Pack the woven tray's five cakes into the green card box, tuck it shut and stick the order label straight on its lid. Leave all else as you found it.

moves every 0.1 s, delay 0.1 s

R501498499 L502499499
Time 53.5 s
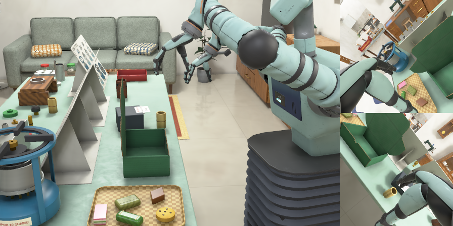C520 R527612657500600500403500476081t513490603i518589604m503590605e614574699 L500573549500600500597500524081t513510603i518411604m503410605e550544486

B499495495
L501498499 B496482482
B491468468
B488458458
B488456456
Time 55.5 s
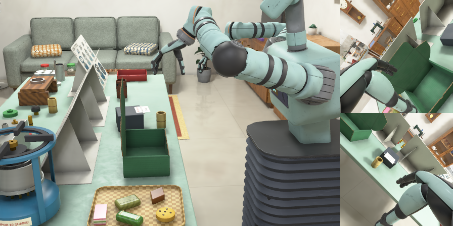C520 R544612696500600500400500492081t513490603i518589604m503590605e636574722 L496585580498600497600502491079t513507604i518416605m503415605e537555510

L493533462497513501500t500497500i500501500m500501500e509544464
L493533462497514501500t500493501i500503501m500502500
L493534461497514501500t500499500i500501500
L492534461498513501500t500494501i500505500m500503500
L492533462498513501500t500502499i500499499m500502500
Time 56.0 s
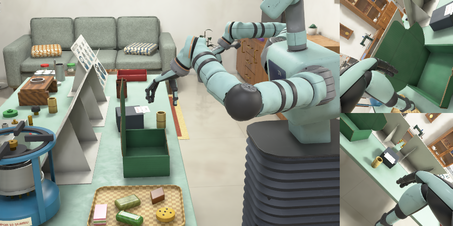C520 R544612696500600500400500492081t513490603i518589604m503590605e636574722 L492604560495600493594503465067t513500605i518421606m503418605e544578490

L491532462497514502500
L490531462497514502500
L487530462497514501500i500499500
L485530461497514501500
L482528461497514502500
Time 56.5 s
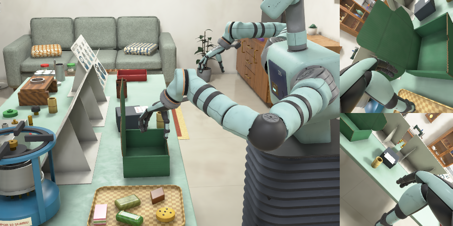C520 R544612696500600500400500492081t513490603i518589604m503590605e636574722 L485622539490599490581502442069t513501604i518420605m504420605e557593478

L480526462497514502500
L477525462497514502500
L476524462497513502500
L475523463497513502500
L477521466497513502500
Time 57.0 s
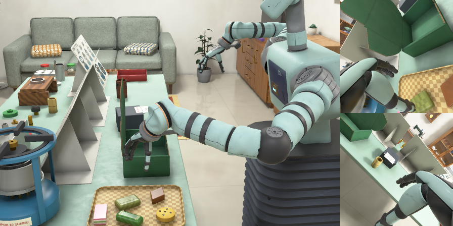C520 R544612696500600500400500492081t513490603i518589604m503590605e636574722 L473637517485598489564501423069t513501604i518420605m504420605e560601477

L486511479498508502500
hold
L501498500
hold
hold
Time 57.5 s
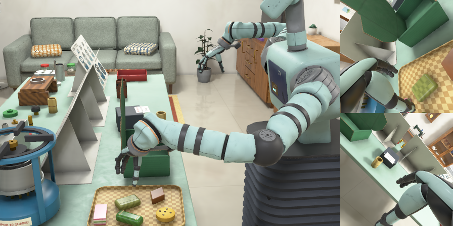C520 R544612696500600500400500492081t513490603i518589604m503590605e636574722 L467642510483598489556501417069t513501604i518420605m504420605e557604481

hold
L501498500
L502497501
hold
L501498500
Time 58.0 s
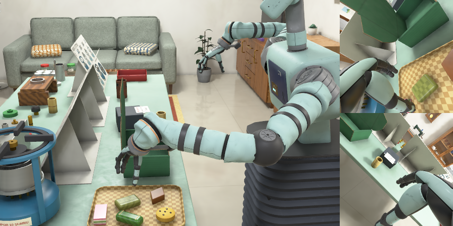C520 R544612696500600500400500492081t513490603i518589604m503590605e636574722 L467641510482598489556500417069t513501604i518420605m504420605e557604481

hold
hold
L500516499500502500500t500496500i500502500m500501500
L499534498500503500500t500492501i500504501m500502500
L498538497500503500500t500498500i500501500m500501500
L499534498500502500500t500494500i500504500m500503500
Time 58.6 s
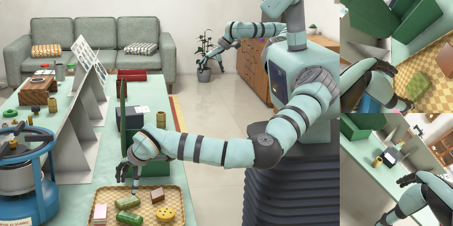C520 R544612696500600500400500492081t513490603i518589604m503590605e636574722 L467651510483598489553500415063t513497605i518422606m504421605e557608482

L500527499t500501500i500501500
L501519500t500497500i500501500m500502500
L502509500t500502500m500501500
L501501500
hold
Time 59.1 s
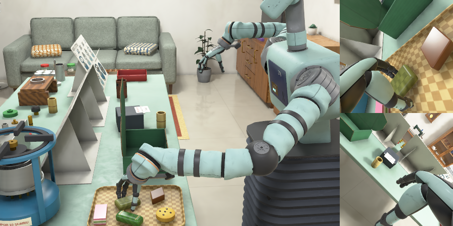C520 R544612696500600500400500492081t513490603i518589604m503590605e636574722 L466663509483598490552500415060t513496604i518424606m504423605e556614486

Lt500497500i500502500m500503500
Lt500495500i500504500m500505500
Lm500505500
Lt500495500i500504500m500505500
Lt500496500i500504500m500505500
Lt500496500i500504500m500505500
Lt500496500i500504500m500505500
